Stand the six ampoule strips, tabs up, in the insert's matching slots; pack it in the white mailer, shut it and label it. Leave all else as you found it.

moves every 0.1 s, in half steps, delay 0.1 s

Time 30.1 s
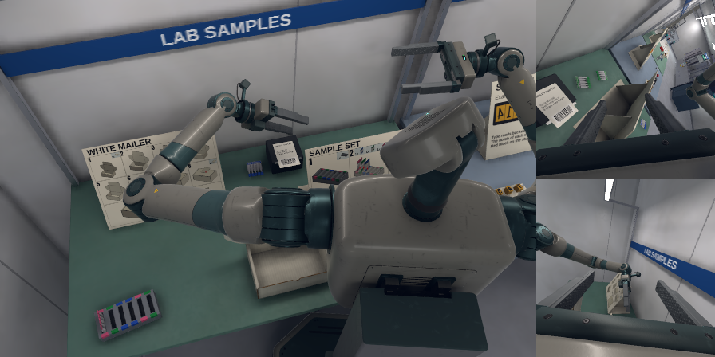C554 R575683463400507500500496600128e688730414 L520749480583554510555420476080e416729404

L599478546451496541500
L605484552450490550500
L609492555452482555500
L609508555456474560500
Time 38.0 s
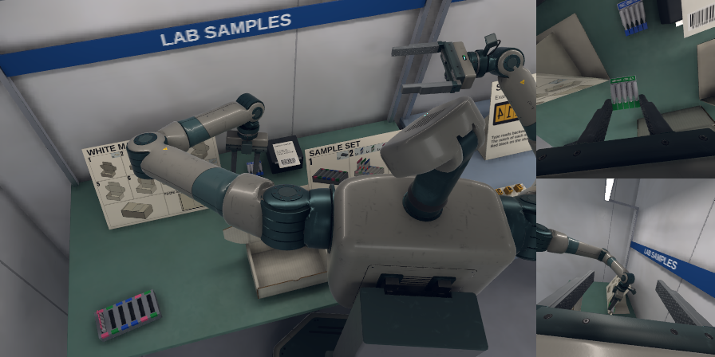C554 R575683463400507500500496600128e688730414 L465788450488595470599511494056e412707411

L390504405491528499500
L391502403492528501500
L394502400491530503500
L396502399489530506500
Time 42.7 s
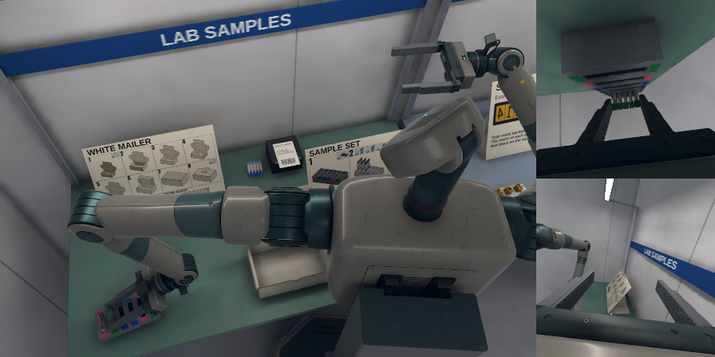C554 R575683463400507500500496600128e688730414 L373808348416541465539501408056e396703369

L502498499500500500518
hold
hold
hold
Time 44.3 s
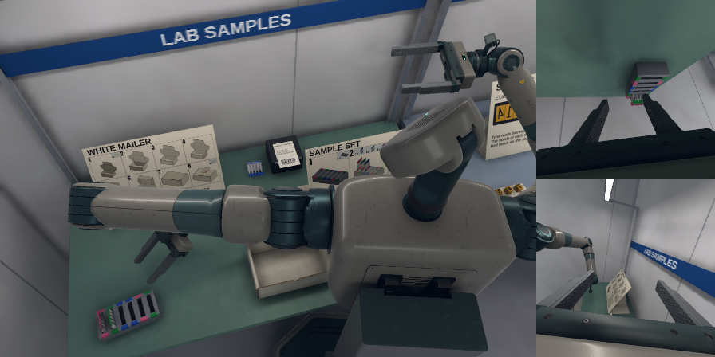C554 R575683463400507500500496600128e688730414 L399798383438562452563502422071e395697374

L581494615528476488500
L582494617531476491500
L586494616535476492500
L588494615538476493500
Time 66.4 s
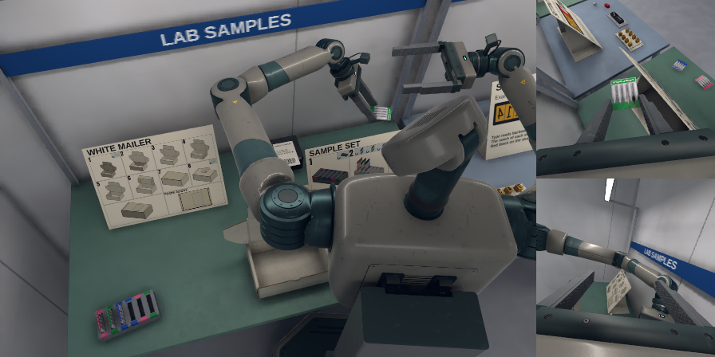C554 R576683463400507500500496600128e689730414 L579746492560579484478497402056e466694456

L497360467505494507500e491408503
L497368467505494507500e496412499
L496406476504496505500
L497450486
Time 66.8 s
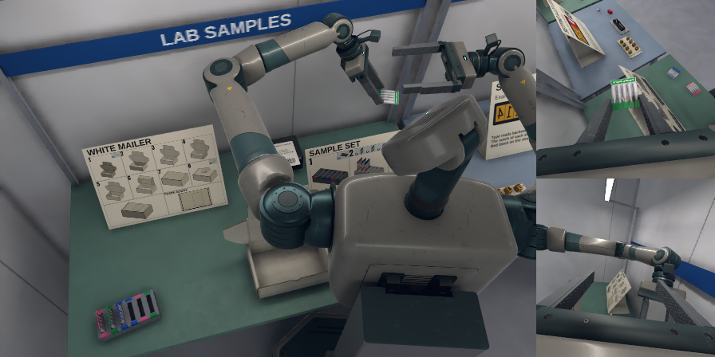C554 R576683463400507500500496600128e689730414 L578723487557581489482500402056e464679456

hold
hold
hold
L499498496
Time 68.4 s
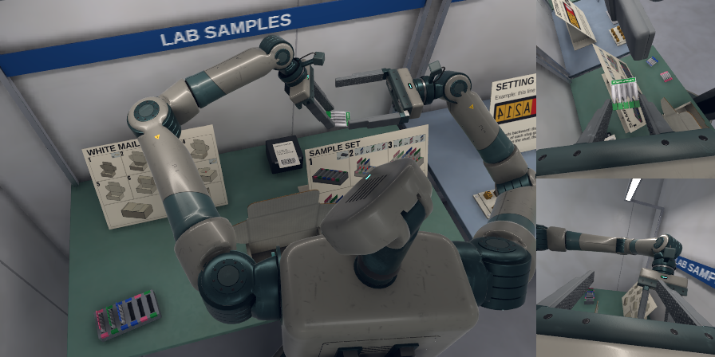C554 R529683428401507487487496599128e645730392 L529719451558582497495500400056e417678401

B443543529
B445541528
B448539527
B452535525
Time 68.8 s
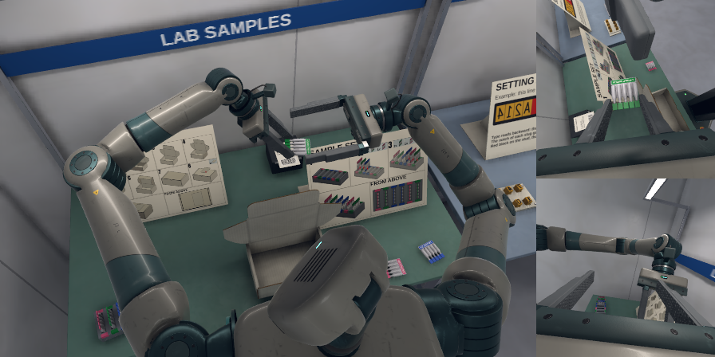C554 R502682402403507479478496598128e621730377 L499719425558582502504500400056e393678367

B457532523
B463528520
B470523516
B477517512
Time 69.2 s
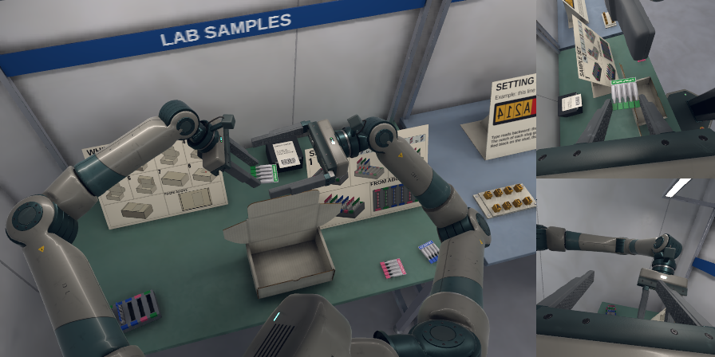C554 R484682382404507473472496596128e605730365 L480719405558582506510500401056e378678342

B485512508
B493506504
hold
hold
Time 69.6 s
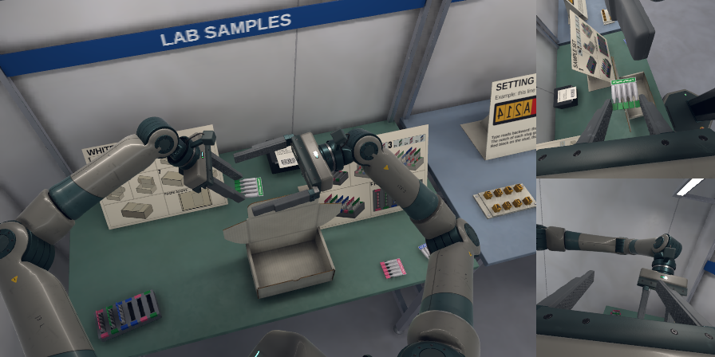C554 R478682375405507471470496595128e601730362 L473719398558582507512500401056e375678336

hold
hold
hold
hold
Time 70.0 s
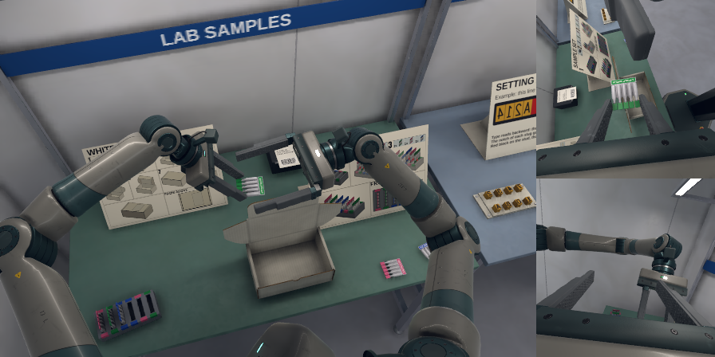C554 R479683376405507471470496595128e601730362 L475719399557582507512500401056e375678336

hold
hold
hold
hold
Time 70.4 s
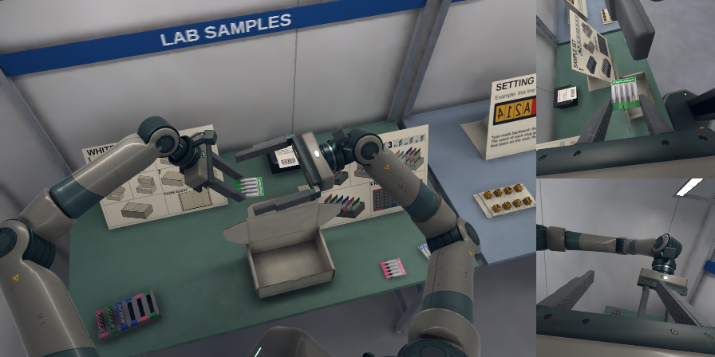C554 R479683376405507471470496595128e601730362 L474719399557582507512500401056e375678336

hold
hold
R534526505504508501500
R570552513508518499460
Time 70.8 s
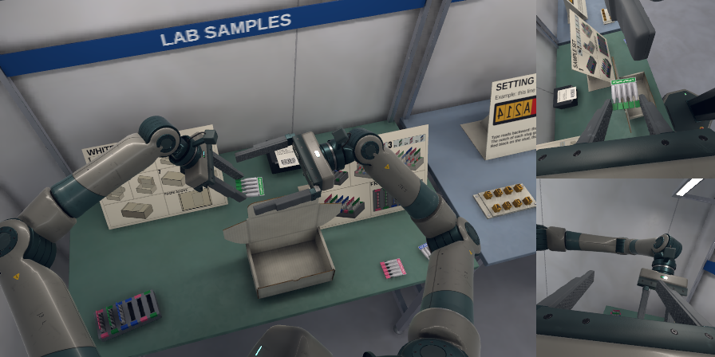C554 R479683376405507471470496595128e602730362 L474719399557582507512500401056e375678336

R601576521510526499460
R612580522511530496466
R611584524512530492500
R609584525511530488500
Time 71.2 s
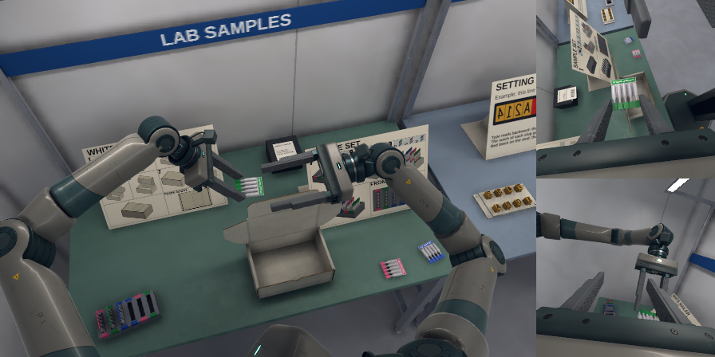C554 R495695380401509486485490598079e622734345 L474719399557582507512500401056e375678336

R605584526508530487500
R606586528505530483500
R607586528504530482500
R609586527501530478500
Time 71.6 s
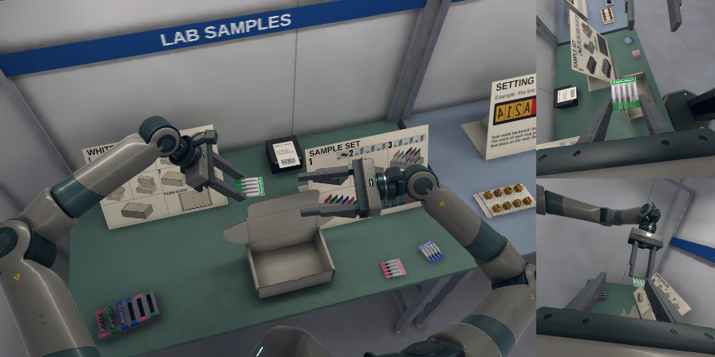C554 R513710385402518504502487599079e639730326 L474719399557582507512500401056e375678336

R609588527498530477500
R609588527496530476500
R607588526495530474500
R606588524493530473500
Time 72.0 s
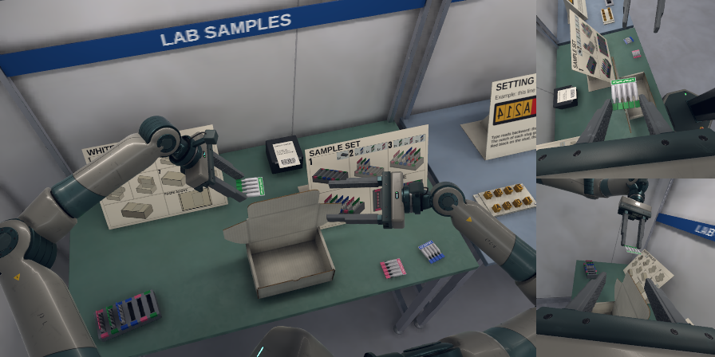C554 R533725389407530521517487598079e651718310 L475719399557582507512500401056e375678336

R605590522491528474500e535448443
R607594519489530474500e524470447
R608598517486530473500e519480451
R609600514484532474500e515478459
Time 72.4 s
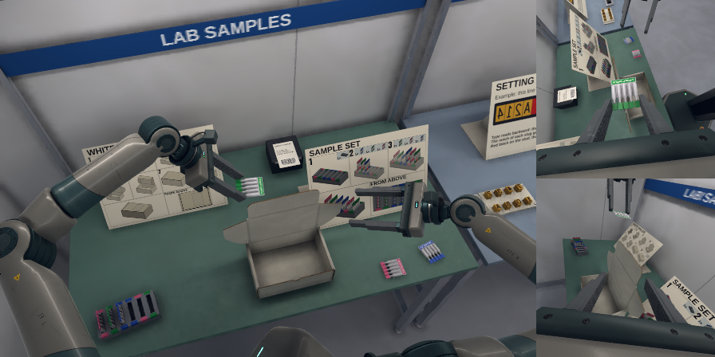C554 R551740393417544534532488594079e657711300 L474719399557582507512500401056e375678336

R607600513482532474500e513478466
R605602509482532474500e510486469
R604604506481534475500e508490474
R603604504481534477500e507492476
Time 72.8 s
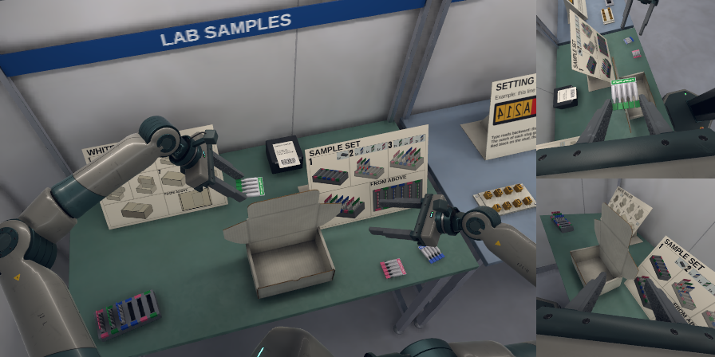C554 R569758396431559542547492588079e658710293 L474719399557582507512500401056e375678336

R604602501480534480500e505496479
R606600499483534481500e503498480
R609598495484534484500e502504480
R610596493485536486500
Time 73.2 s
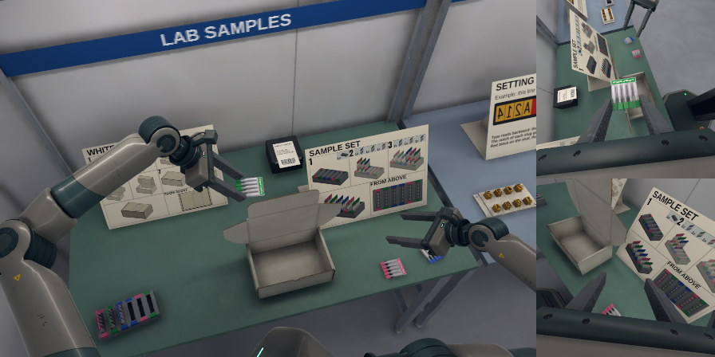C554 R587775396447571547563495578079e659710289 L474719399557582507512500401056e375678336

R610594493485536488500
R611592490486536490500
R611590490487536492500
R612590488487534494500
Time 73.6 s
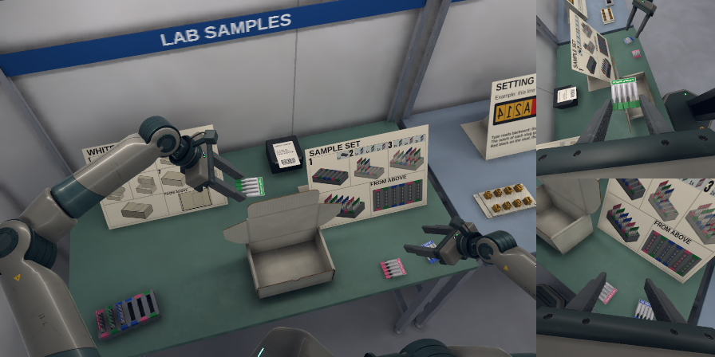C554 R605792395461578550577498564079e658714284 L474719399557582507512500401056e375678336

R613586490490534497500
R609584489491532499500
R580558491493526498500
R542532494
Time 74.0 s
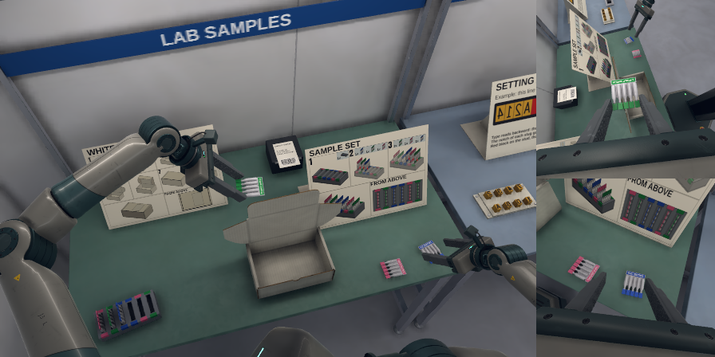C554 R624807393472581551588500548079e657719281 L474719399557582507512500401056e375678336

R513506495499506498500
hold
R499496496
hold
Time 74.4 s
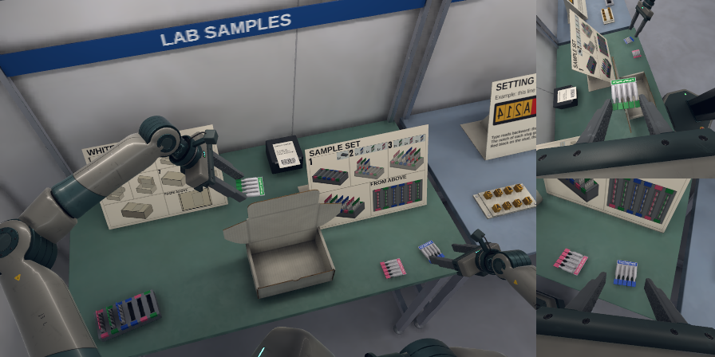C554 R628809393474582551590500544079e657719281 L474719399557582507512500401056e375678336

R498508501500500500494
R496530508
R492548513
R491552516
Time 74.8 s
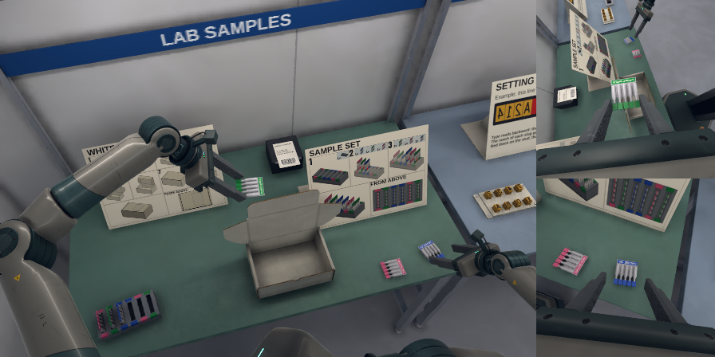C554 R627812394474582551590500544079e656722283 L474719399557582507512500401056e375678336

R492546513
R494532508501502497500
R495520504
R496510499
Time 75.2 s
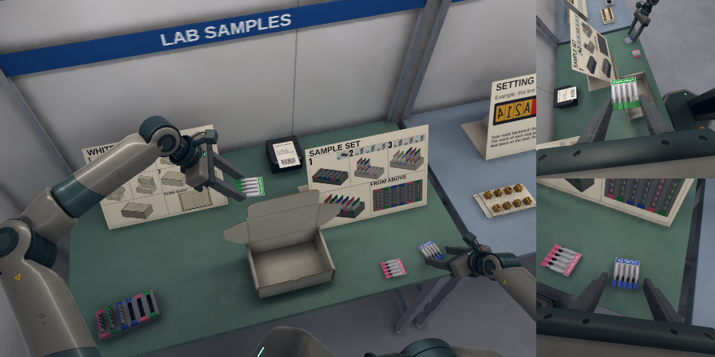C554 R626820396475582551590500544073e653728285 L474719399557582507512500401056e375678336

R497502499
hold
R499496498500500500497
R499496498500500500494
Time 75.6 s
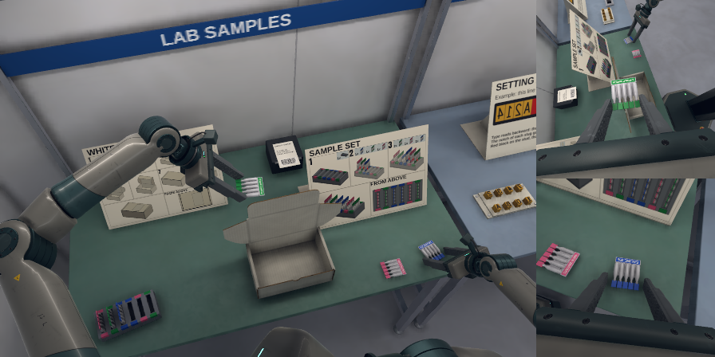C554 R626821396475582552590500543073e653729285 L474719399557582507512500401056e375678336

hold
R499496496500500500494
hold
R499498496500500500494
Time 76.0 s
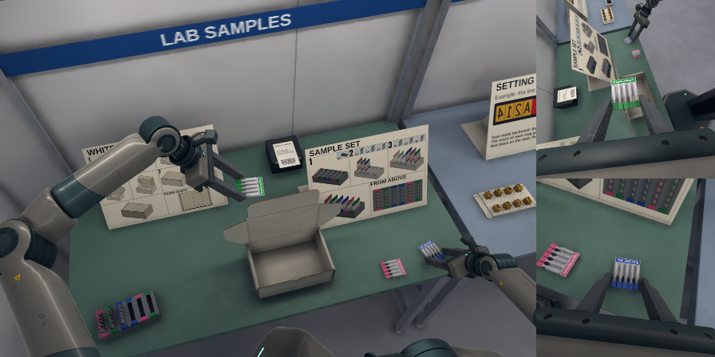C554 R626821396475582552590500543061e653728285 L474719399557582507512500401056e375678336

hold
R499498498500500500494
hold
R499498498500500500494
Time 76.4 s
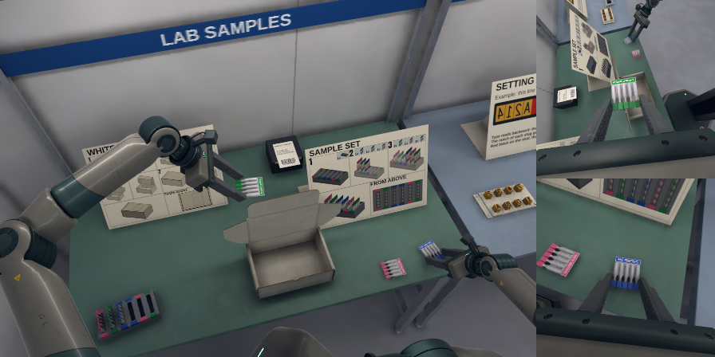C554 R626821396475582552590500543056e653729285 L474719399557582507512500401056e375678336

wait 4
R498496494
hold
hold
hold
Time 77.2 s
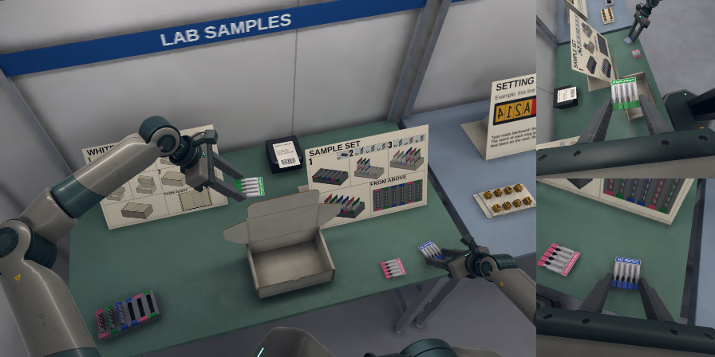C554 R626821396475582551590500543056e653728285 L474719399557582507512500401056e375678336

hold
R487472498499500503500
R471452495498500507500
R432440492494500519500
R393444487490502531500
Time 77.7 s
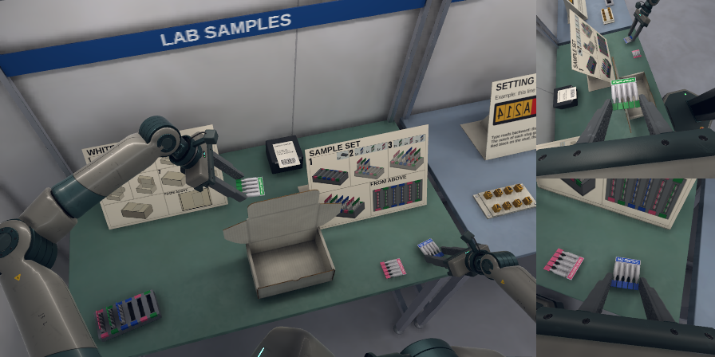C554 R622815396472582550590504543056e654725285 L474719399557582507512500401056e375678336

R366446486487502541500
R354448484484502546500
R352450478483500548500
R352450476482500551500
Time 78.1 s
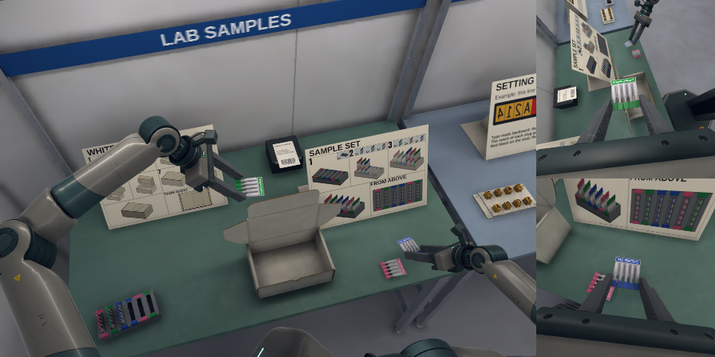C554 R599807394454577545587529540056e653727287 L474719399557582507512500401056e375678336

R352448472481500554500
R353446469479500554500
R356446464476500553500
R354446460474498552500
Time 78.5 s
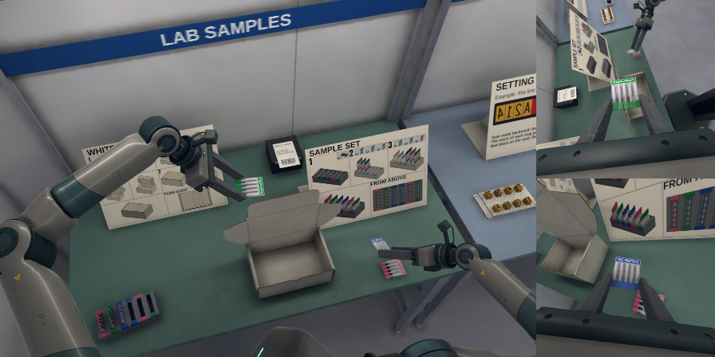C554 R575799390432564537574558535056e649735287 L474719399557582507512500401056e375678336

R357448455471498551500
R358448453471496551500
R361450449468494547500
R361452449465492546500
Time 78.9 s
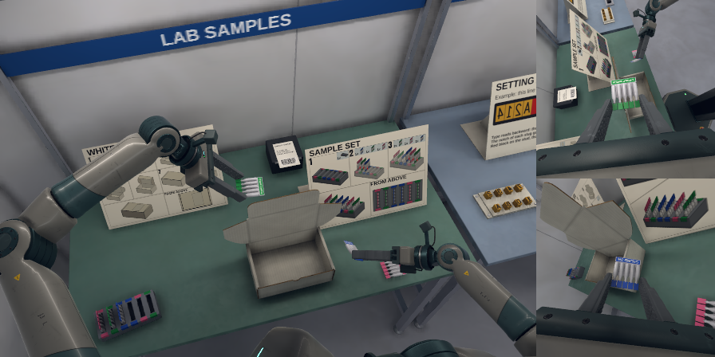C554 R551791383416547526553582524056e643745289 L474719399557582507512500401056e375678336

R361456449460490542500
R362462451458490538500
R360468452454486533500
R361474454453484529500e426562549
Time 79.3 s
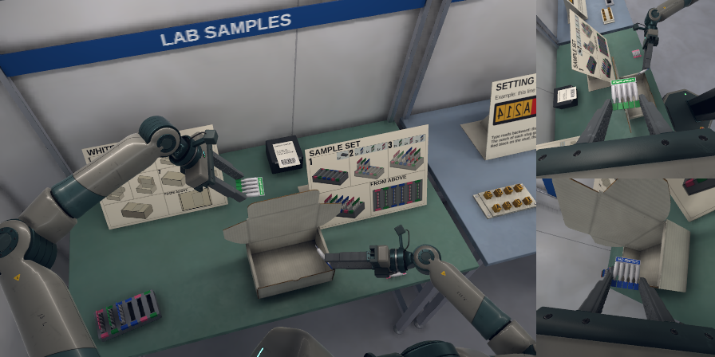C554 R527784376405530512531595505056e634755295 L474719399557582507512500401056e375678336

R359478456451484524500e421558558
R360482458451482517500e416554564
R360486458450482509500e416544574
R361490460450480503500e412538580
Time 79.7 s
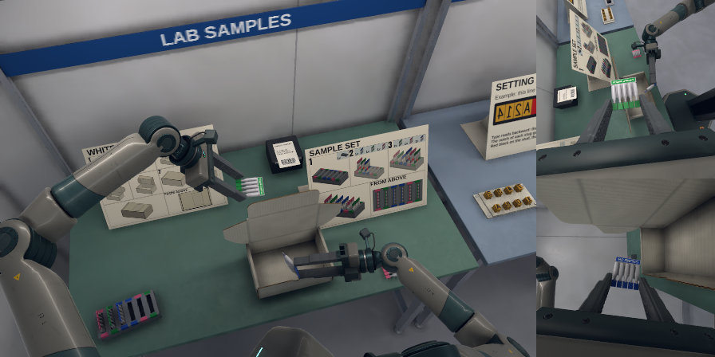C554 R503781369402519495519596479056e621764305 L474719399557582507512500401056e375678336

R359494463448482497500
R360498465448482491500
R362502468450484484500
R362504470450484479500
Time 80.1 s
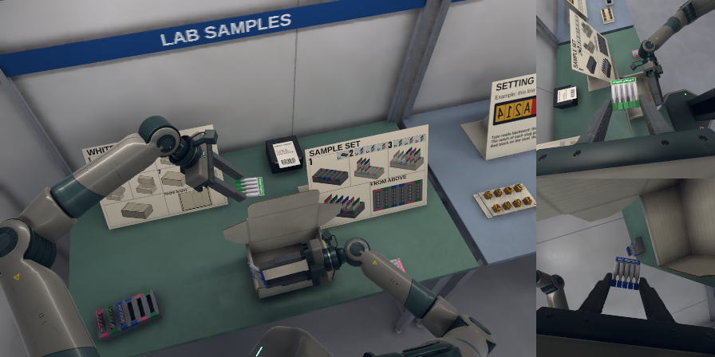C554 R480781364404517479526585454056e606768319 L474719399557582507512500401056e375678336

R363508472452488472500
R363510472453490468500
R363512472455496463500e383492582
R364512474458500460500
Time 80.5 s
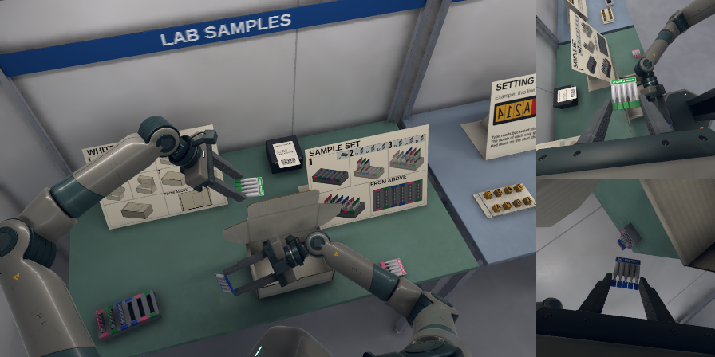C554 R456783360409525466541563434056e588768334 L474719399557582507512500401056e375678336

R364512476459504457500
R365512478462508454500
R366514480464514451500
R364514480467520450500
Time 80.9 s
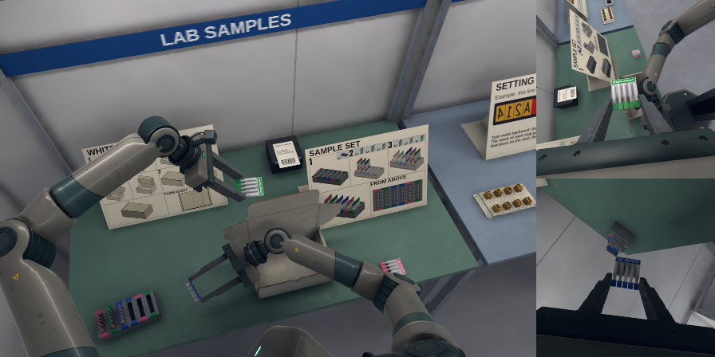C554 R433785357416538461552534421056e567765346 L474719399557582507512500401056e375678336

R364514482470526451500
R364514482473530452500
R365512484478528461500
R363510485486522473500
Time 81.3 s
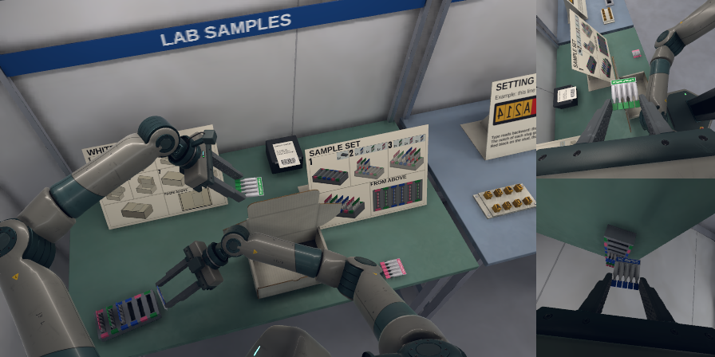C554 R410788354423553465544506411056e543758353 L474719399557582507512500401056e375678336

R363508485493514486500
R369506485
R409504488
R452500491502502499500
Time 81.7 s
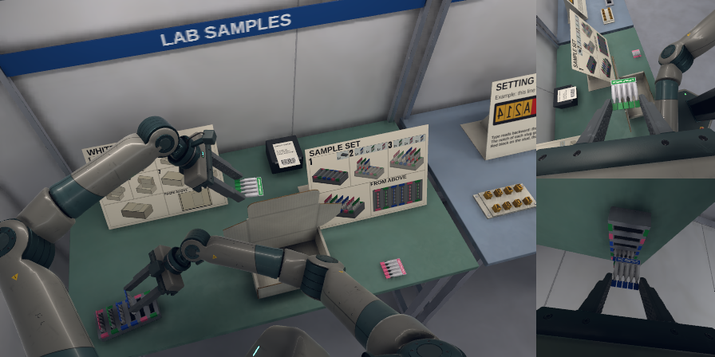C554 R387790352425557467540499408056e520753351 L474719399557582507512500401056e375678336

hold
R504496499
hold
hold
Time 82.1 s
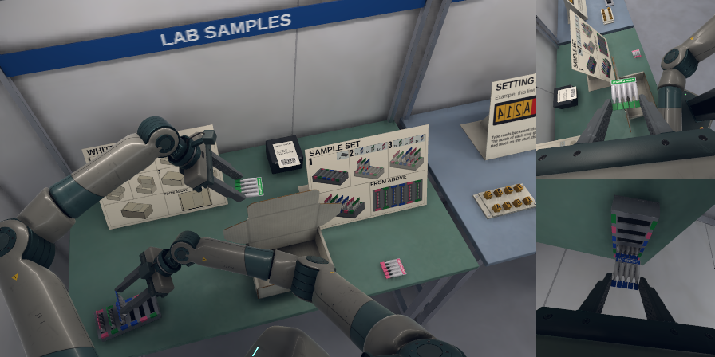C554 R386790352425558468539500408056e519752350 L474719399557582507512500401056e375678336

hold
hold
R504498499
hold
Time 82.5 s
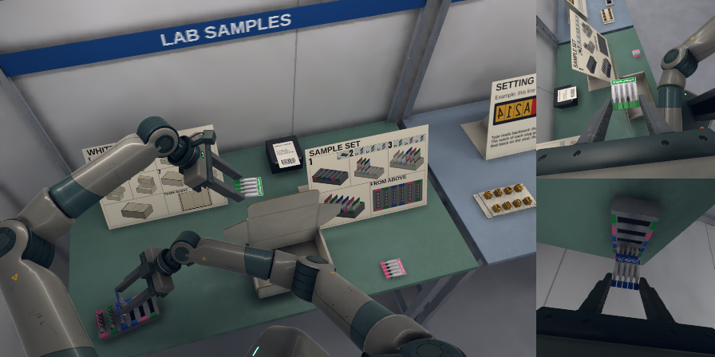C554 R386790352425558468539500408056e519752350 L474719399557582507512500401056e375678336

hold
R509514501
R512532504501502502500
R515546505
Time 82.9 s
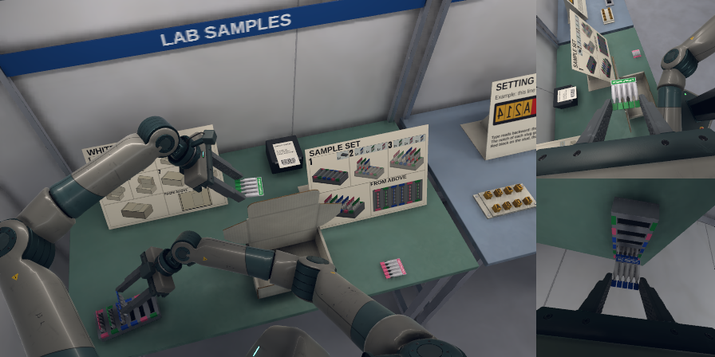C554 R387792353425558468539500408056e519753350 L474719399557582507512500401056e375678336

R513548506
R510546503
R506544500501500502500
R504542499
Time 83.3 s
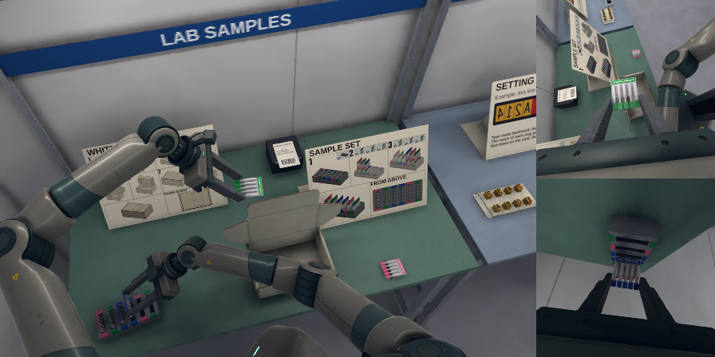C554 R388801354424557469538501408056e520756347 L474719399557582507512500401056e375678336

R502540499
R501534497
R503528497
hold
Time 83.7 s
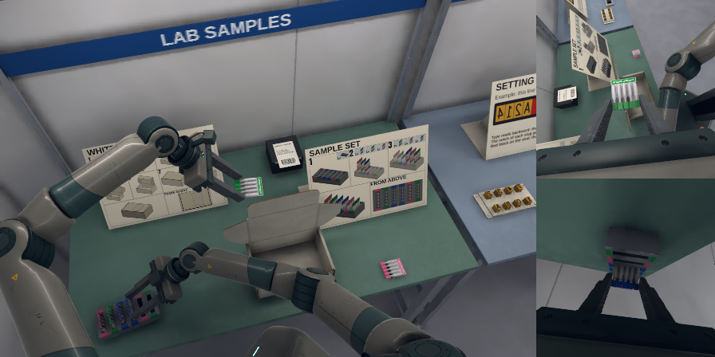C554 R388807354424557469538501408056e519758344 L474719399557582507512500401056e375678336

R504504499
hold
hold
hold
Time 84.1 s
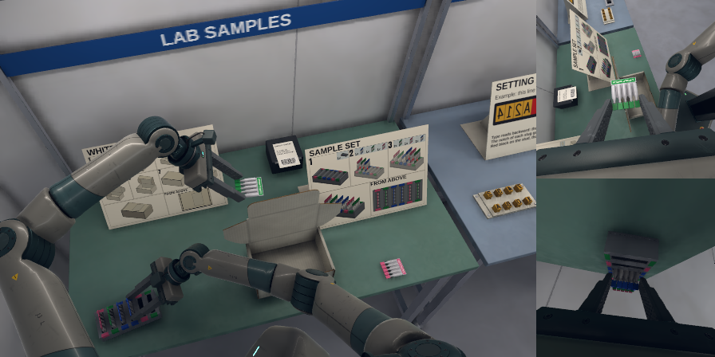C554 R388808354424557469538501408056e519758344 L474719399557582507512500401056e375678336

hold
hold
R504496499
hold
hold
hold
R504496499500500500518
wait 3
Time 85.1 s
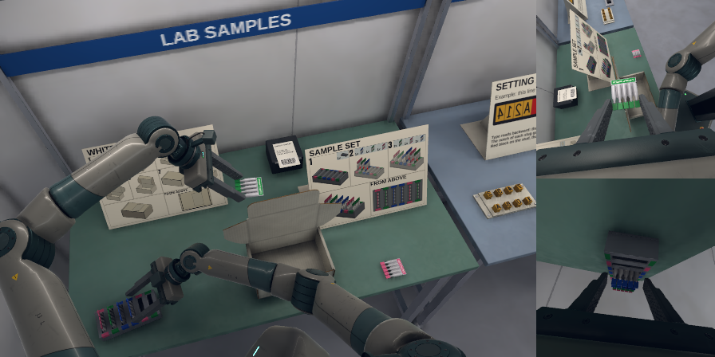C554 R388808354424557469538501408074e519758344 L474719399557582507512500401056e375678336

R509484501
R521462505
R548446510503500497500
R582444516506498494500e576496541
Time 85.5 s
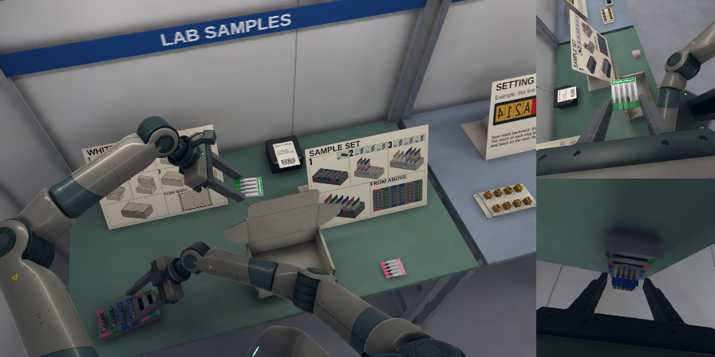C554 R390805354424557469538501408074e523758347 L474719399557582507512500401056e375678336

R610452518509496488500
R630462520512496485500
R638470519513494483506
R642476518514494480500
